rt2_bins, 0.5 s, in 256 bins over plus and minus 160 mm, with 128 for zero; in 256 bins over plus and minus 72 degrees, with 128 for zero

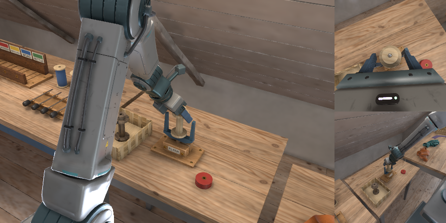R 583 139 168, 59 -14 -80, -22 -97 0, 74. Camera -113 -314 720, 68 49 -55, 61 -79 4

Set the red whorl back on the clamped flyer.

0 127 126 157 128 129 128 83
